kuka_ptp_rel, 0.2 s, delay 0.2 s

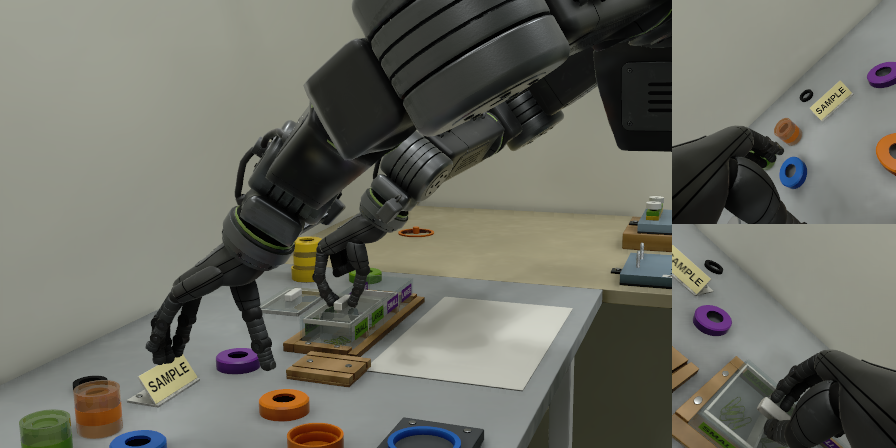R joints 54 34 -89 112 18 -78 87, 466 -59 53, 1 3 -100, 100 -1 1, 15, tips 12 24 104, 20 52 105, 6 52 105, -8 35 48, -17 32 45. L joints 63 78 -93 125 30 -51 70, 439 301 100, 0 0 -100, -100 0 0, 81, tips 13 10 103, 18 -89 104, 3 -90 105, -11 -90 102, -24 -88 86. Torso joints 775. Camera 16 1004 385, 39 -90 -20, -92 -39 -3

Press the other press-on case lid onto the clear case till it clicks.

R: PTP_REL {A1 3.71, A2 1.49, A3 -1.00, A4 0.83, A5 3.28, A6 0.62, A7 0.01}
R: GRIP(22.1)
R: SET_thumb({thumb_x 0.0, thumb_y 2.6, thumb_z 0.0})
R: SET_ring({ring_x 0.1, ring_y -0.9, ring_z 4.1})
L: PTP_REL {A1 -0.06, A2 -0.06, A3 -0.03, A4 -0.08, A5 -0.09, A6 0.05, A7 0.06}
